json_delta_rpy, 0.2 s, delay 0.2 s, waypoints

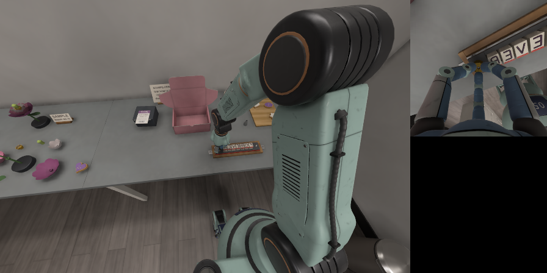R 376 97 55, 0 -1 -100, -84 -54 1, 11, tips 0 -14 146, 11 6 146, -12 7 146. Base. Head -6 57. Camera 41 203 700, 54 -5 -84, -10 -100 0

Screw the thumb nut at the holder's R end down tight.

{"arm": {"position": {"x": 0.6, "y": 2.0, "z": 3.9}, "rotation": {"roll": 0.3, "pitch": 0.0, "yaw": 22.2}, "thumb": {"thumb_x": 0.0, "thumb_y": -0.1, "thumb_z": -0.1}, "index": {"index_x": 1.3, "index_y": 2.1, "index_z": 1.3}, "middle": {"middle_x": 0.2, "middle_y": -1.0, "middle_z": -0.4}}, "base": {"forward": 0.0, "left": 0.3, "turn_left": 0.0}}
